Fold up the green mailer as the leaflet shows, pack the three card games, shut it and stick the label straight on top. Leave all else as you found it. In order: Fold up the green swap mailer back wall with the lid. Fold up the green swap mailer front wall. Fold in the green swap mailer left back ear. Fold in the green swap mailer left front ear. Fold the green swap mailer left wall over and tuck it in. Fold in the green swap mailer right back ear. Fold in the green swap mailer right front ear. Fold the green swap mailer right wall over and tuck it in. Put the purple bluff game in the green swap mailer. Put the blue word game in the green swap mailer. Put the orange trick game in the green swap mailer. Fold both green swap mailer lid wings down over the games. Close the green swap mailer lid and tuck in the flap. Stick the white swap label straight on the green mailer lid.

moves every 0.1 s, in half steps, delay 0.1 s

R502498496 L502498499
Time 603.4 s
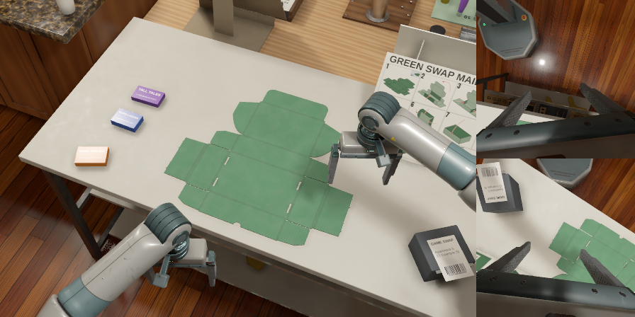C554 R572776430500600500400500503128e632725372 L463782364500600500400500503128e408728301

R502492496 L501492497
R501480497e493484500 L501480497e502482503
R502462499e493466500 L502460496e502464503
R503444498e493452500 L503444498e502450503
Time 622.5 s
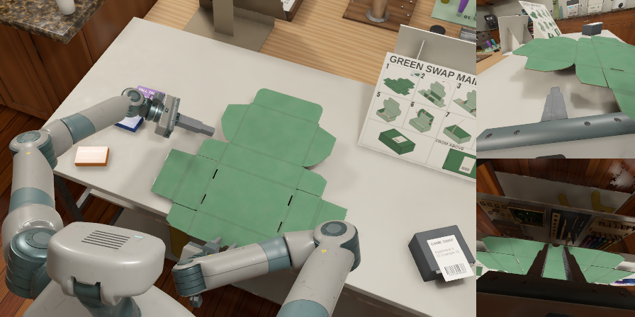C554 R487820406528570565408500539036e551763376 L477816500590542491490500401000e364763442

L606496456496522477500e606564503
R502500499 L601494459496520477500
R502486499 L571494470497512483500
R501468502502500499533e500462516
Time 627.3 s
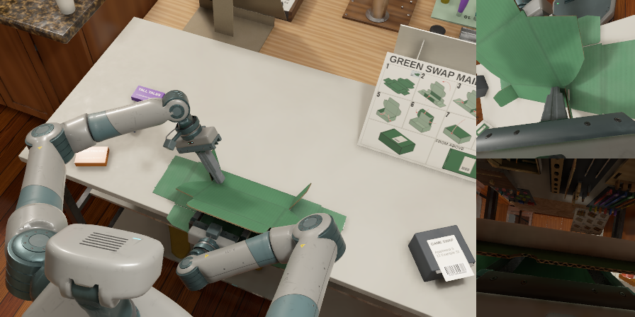C554 R493817439538521590408500539127e542762380 L483811453542583464419552525000e375760447

L522466550464510477500
R501522495 L518470559468508477500
R500510493e516512488 L515480565469502479500
R500498493e525516483 L508482574476494482500
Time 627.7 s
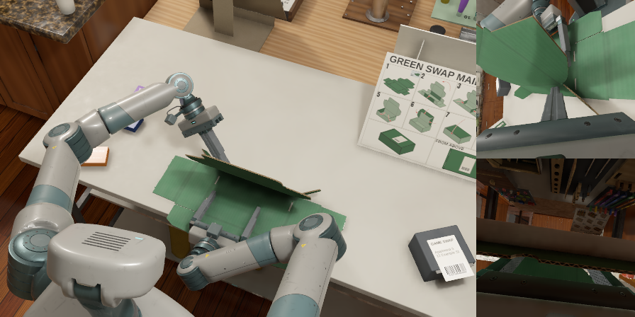C554 R493817439538522590408500539127e542762380 L486805462549567443428567517000e385762448

R503484494e524508486 L479464587504488484500
R502472496 L442442592535482484500
R499468494 L397440581557478487500e353456486
R496474489498496501460 L375458555562478491500e321462463
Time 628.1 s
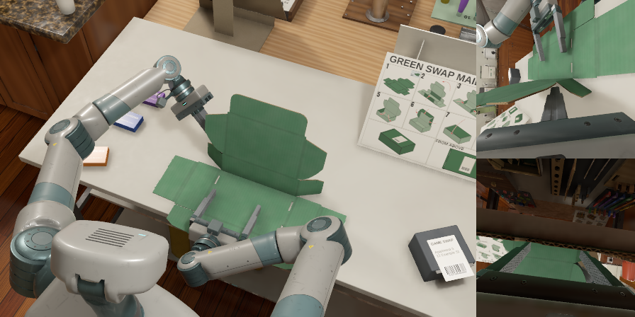C554 R493814439538526589408500539127e545763379 L481798479560564451434574516000e385760449

R494482466500476500460e556500472 L385478505555480498500e326466449
R491488438503452501460e604510439 L413490454545484506500
R491496410503432501460e641518401 L447498413538488517500
R487496394505422501460e656492390 L476504384531494533500
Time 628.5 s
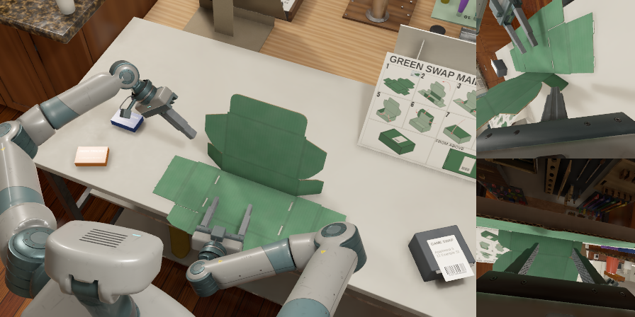C554 R491811432520526594402500521072e553763374 L461795479563575483431565532000e353753441

R483496385505414501479e649450394 L511514380525498546524
R479496380504410500500e634412405 L558528401522498554500
R482502390499422510500e616422402 L596538427522496557539
R485508419483456538500e593490381 L618542445522496557500
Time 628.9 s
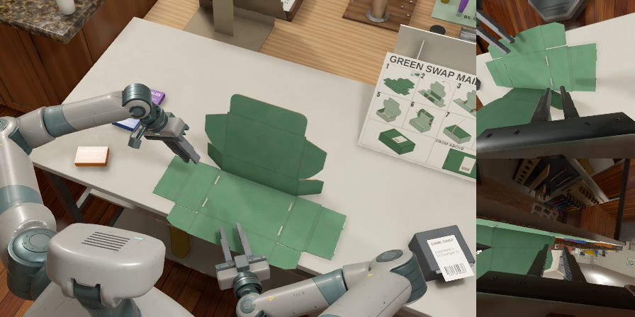C554 R488810412470523593405500469036e580756356 L465798459540592498416537539038e352749441

R489510449466490564500e569560360 L615548451521496552509
R490508467453510578500e545588360 L594572459518498543500
R492506475451516582500e527572387 L567588468513498530500
R495506480450518585500e516552412 L536578482507498517500
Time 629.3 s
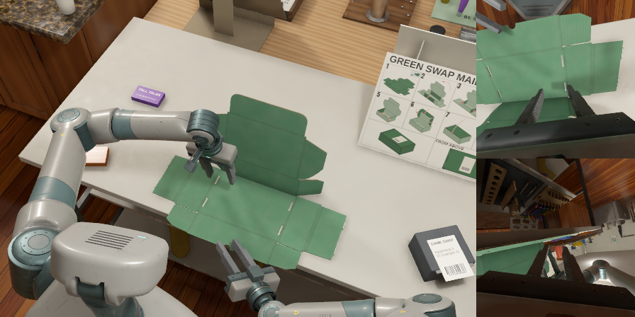C554 R486812403454526585416457468036e594761333 L484809451510599511408505539060e390753452

R495508484450520585500e512554410 L512556493
R498510485449520583500e503568394 L502542499
R502510483449518583500e492580375 L499536498
R504510484449518583500e480586366 L499522498
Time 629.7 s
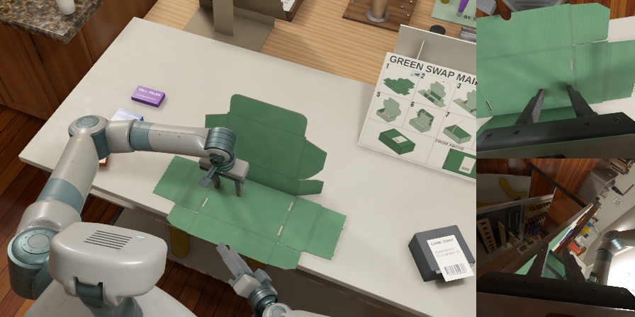C554 R486813400450527582449414498036e595772316 L487820450505599513408499539060e400758451

R508512486450518585500e467586369 L499522498
R512516488450520585500e457582379
R511514491456518575500e458568400
R509508495472512547500
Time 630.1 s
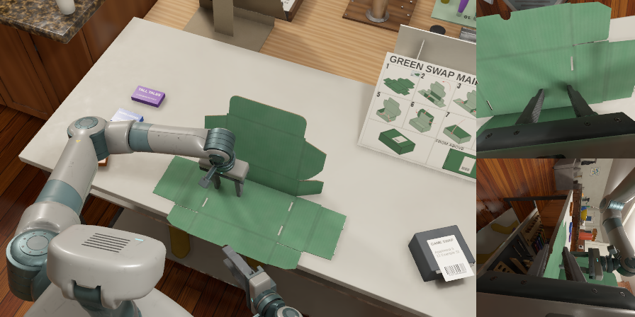C554 R487816397446526580501405532036e590787293 L487820450505599513408500539060e400759451

hold
hold
hold
hold
hold
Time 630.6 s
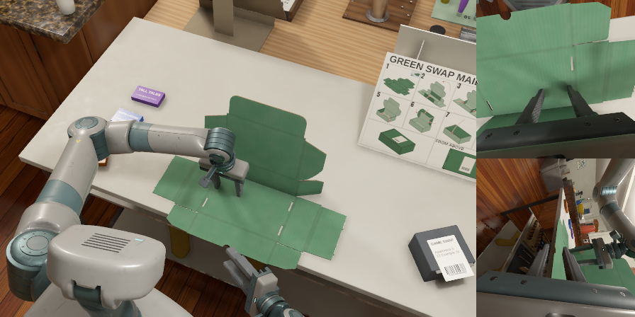C554 R488817396445525580516410540036e587792285 L487820450505599513408500539060e400759451

hold
R497500502
hold
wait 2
R514508531e495506512
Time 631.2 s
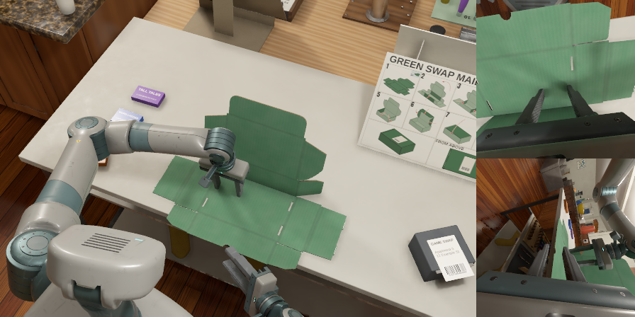C554 R488817397445525580516409539036e586793285 L487820450505599513408500539060e400759451

R526510557500502500500e495506526
R526492557495502503500e505494536
R517466537490502506500e518476538
R508450521482502508500e524466541
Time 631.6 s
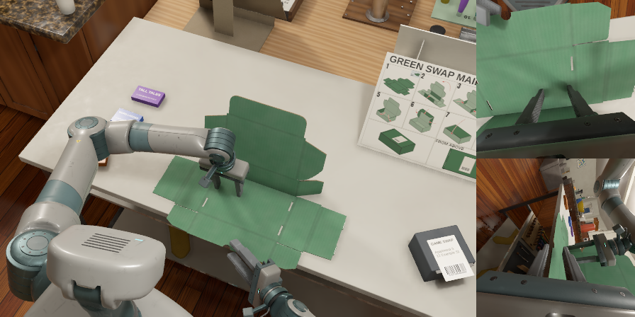C554 R490818403445525580516409539036e586793289 L487820450505599513408500539060e400759451

R508446521476504507500e523464547
R509448527472506507500e521464555
R509450532467508508500e517466564
R512456537463510508500e512464576
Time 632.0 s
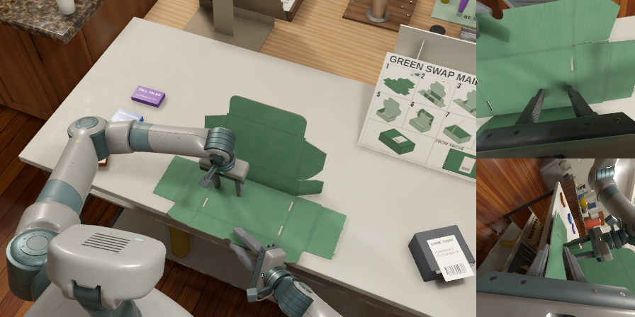C554 R493810407445532577521416550036e590787297 L488820450505599513408500538060e400759451

R515460545458510508500e512454588
R517466553455512506500
R520476558455514503500
R522490561456514500500
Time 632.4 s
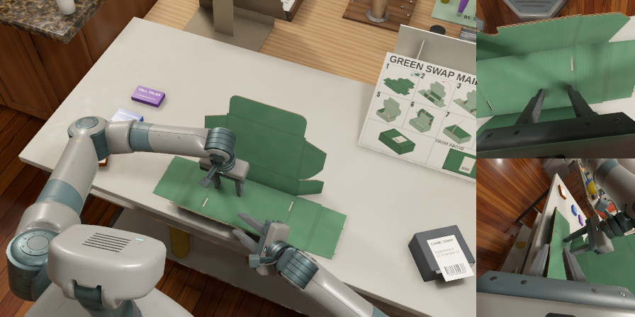C554 R496803415448551569529435570037e593779312 L488820450505599513408500538060e400759451

R525504562458512499500
R524516560459512496500
R522526554459510496500e482452585
R520534546463510496500e478462573
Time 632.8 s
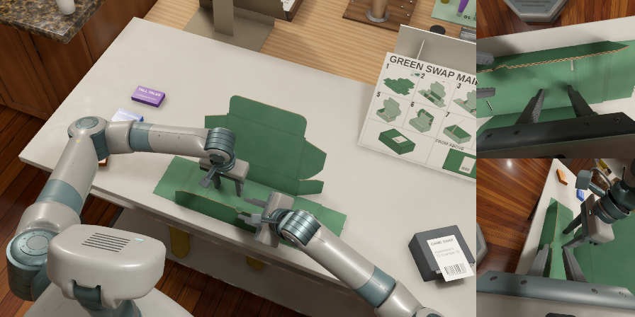C554 R499803425453568556535456583036e592768330 L488820450505599513407500538060e400759451

R519540540467508496500
R514544531473506497500
R511546523477504500500
R509546520480502502500
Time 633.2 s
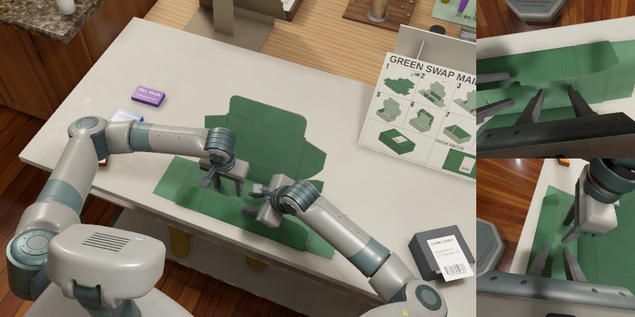C554 R502808432456580541538475589036e588763342 L488820450505599513408500538060e400759451

R510550517483502503500
hold
hold
R505538509
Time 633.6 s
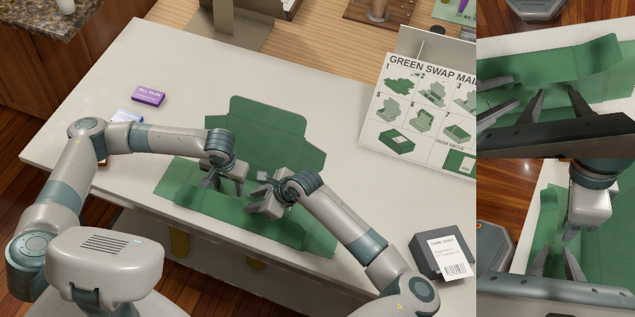C554 R503810434453582531538487592037e585762346 L488820450505599514408500538060e400759451

hold
hold
hold
hold
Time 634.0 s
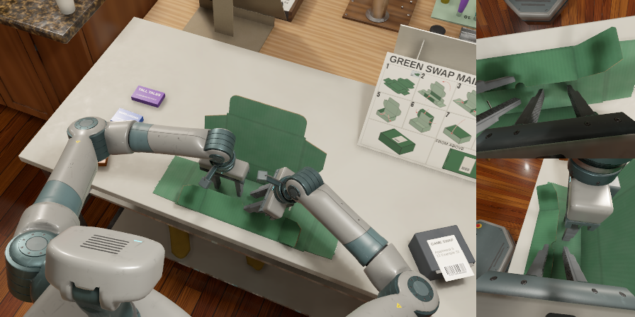C554 R503812435453582531539488591036e585762346 L488820450505599514408500538060e400759451

hold
hold
hold
hold
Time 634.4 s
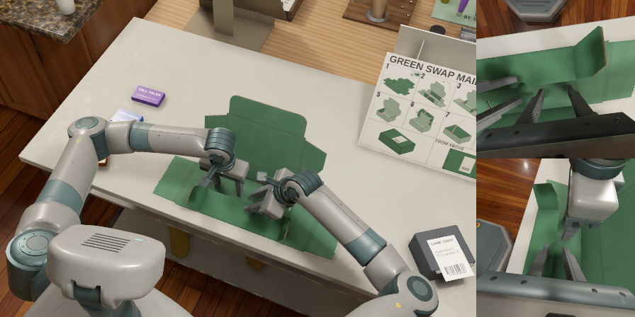C554 R503813435454583532539487591036e585763346 L488820450505599513408500538060e400759451

hold
hold
R498496492
R495478484 L498520497
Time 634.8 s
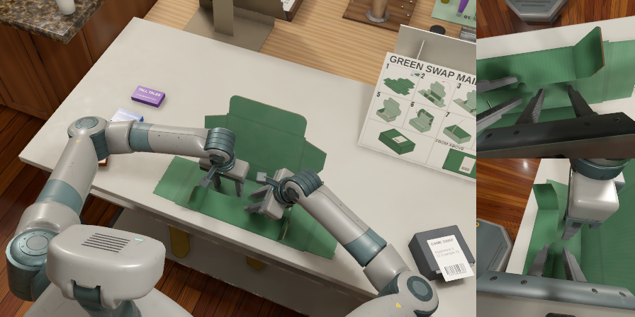C554 R503813435454583532539486591036e585763346 L488820450505599513408500538060e400759451

R489464474497500502500 L498508497
R486460464494500506500 L498496497
R482466457492500510500 L498482497
R481476448490500511497e514492485 L498472497
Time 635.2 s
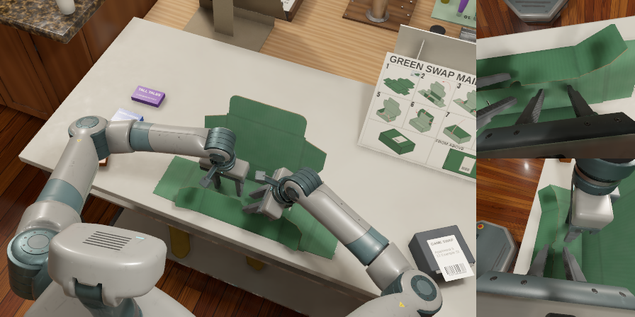C554 R502808431453583530539489591036e586761345 L488820450505599513408500538060e400759451

R485508430489500509497 L498468497
R489542418491500505500 L494472497499498498492
R483564443 L467472496486476492500
R474562483 L439468494474454483493
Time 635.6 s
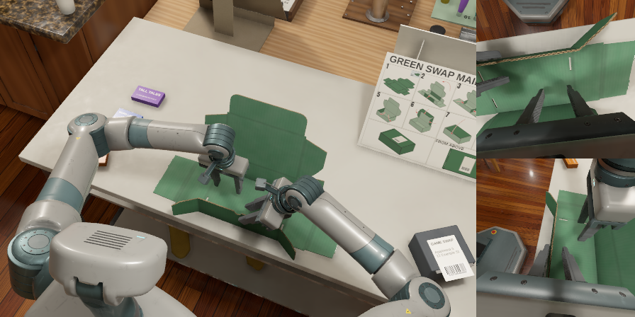C554 R499808420449582526540496592033e590762340 L487815450505599513408500538052e400757451

R472546507498498501500 L416468498463436476500
R478530510 L411470506462432474492
R490516506 L412474517462432474500
R498506501500500500467 L416476526462432474493
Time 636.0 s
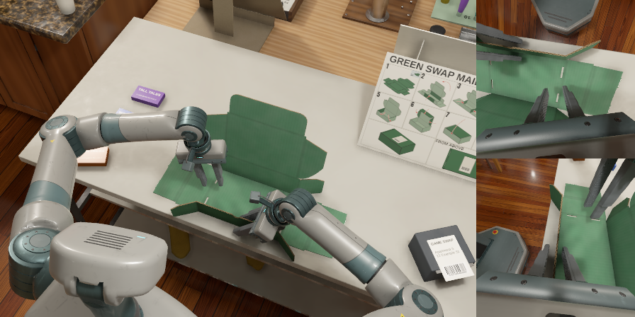C554 R495818419448582524539498592033e587768339 L474809450517599497401517503037e380757449

R502500499 L418478534460432475500e366484453
R501500497 L418478539460432475492
R499508498 L421480544463430476500
R501514497 L429482549463430476493
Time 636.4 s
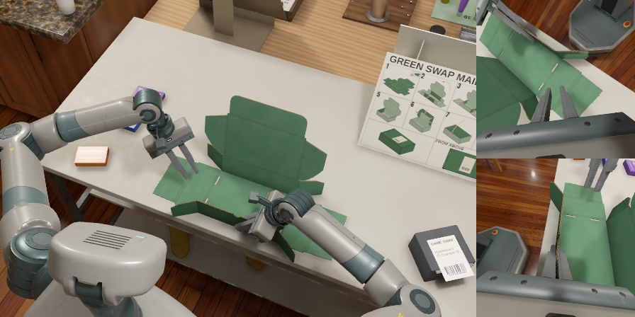C554 R495818419448582524539498592002e586768340 L459805456536592484414527456022e354755441

R501516497 L461488560463432476500
L497496574462432474494
L529504581462432474500
L544508583462432474492
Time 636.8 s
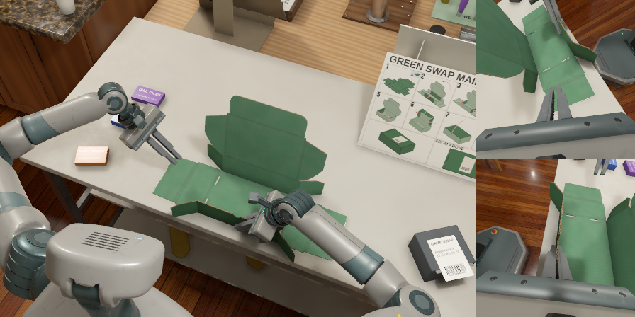C554 R495818419448582525539497592003e586768339 L451803466557580484446522419008e340753433

L551508579463432476500
L555508582465436476500
L568514592477456484500
L586524596490478492500
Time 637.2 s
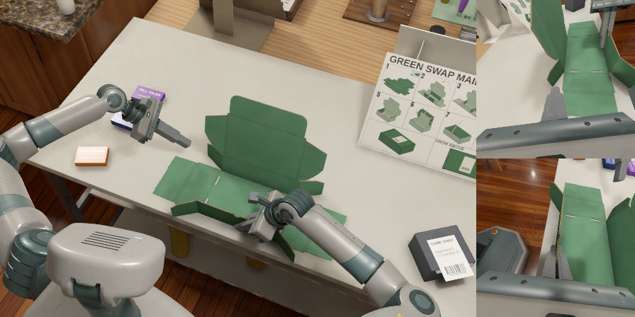C554 R495818419448582524539498592003e586768340 L459805482574567494488504401000e343758432

L608546557e611544544
L610566505
L565556457503504501500
L508528435502508496500
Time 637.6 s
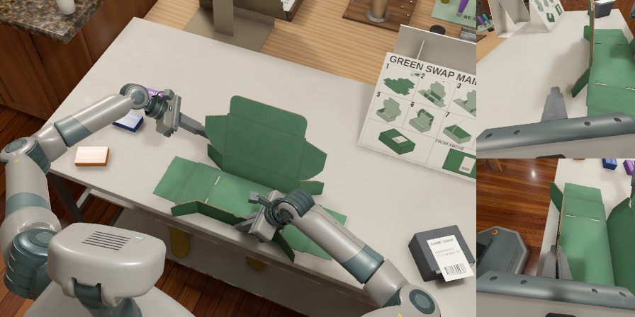C554 R495818419448582524539498592003e586768340 L476812493577564498498499400000e360767439

L463506429500516493500
R499516498 L448500431499522491522
L456500429499532487500
L472500428497538483537
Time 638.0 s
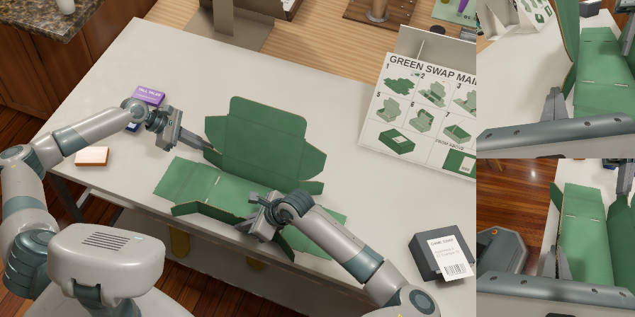C554 R495818419448582524539498592003e586768340 L474816484578562494492500400000e353769434

L498498434496542481500
L526496441494540482511
L552494451496528489500
L570492461
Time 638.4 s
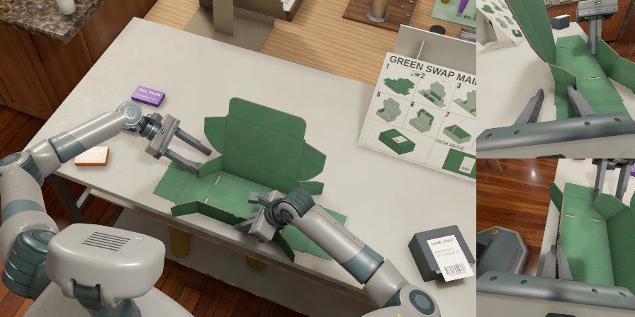C554 R495818419448582524539498592003e586768340 L471816470580552471466500406061e354774432

L574492468
L570490473
L563492477500500500500
L553492480500500500460
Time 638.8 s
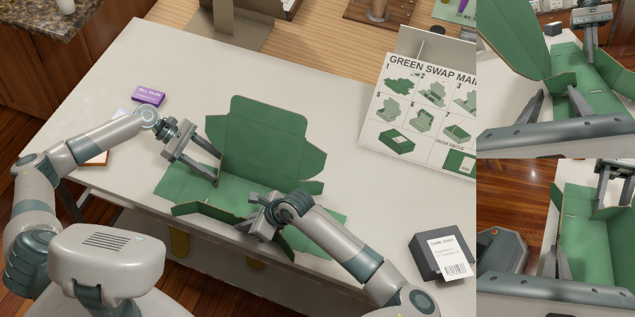C554 R495818419448582524539498592003e586768340 L483815464579550466460500408062e363777434

L536496486500500500460
L517496493500500500464
L505498497
hold
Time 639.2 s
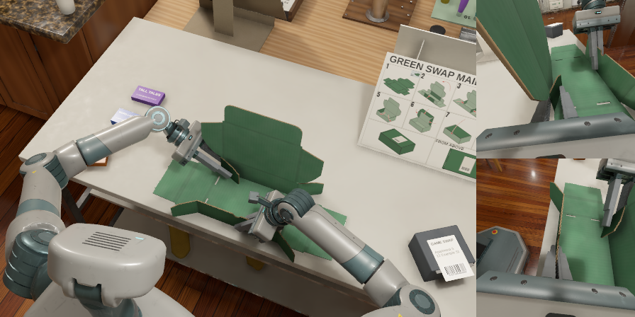C554 R495818419448582524539498592003e586768340 L490814461579550466460500408021e367778436

hold
L501500497500500500497
hold
hold
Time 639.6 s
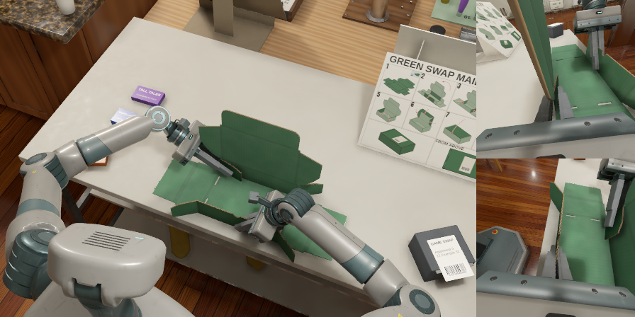C554 R495818419448582524539498592003e586768340 L491814462579550466460500408013e367778436

hold
L478486499500500500523e482486501
L454470504500500500535
L428450519
L412440524498500501488
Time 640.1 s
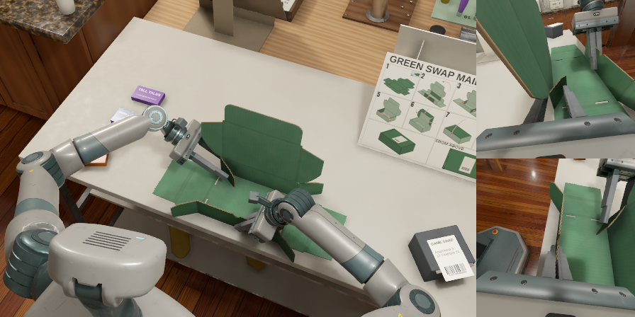C554 R495818419448582524539498592003e586768340 L487812462580550466461501408048e364776436

L391444513500500504500
L375456485502502508484
L376470447504502511500
L389482414504502511489
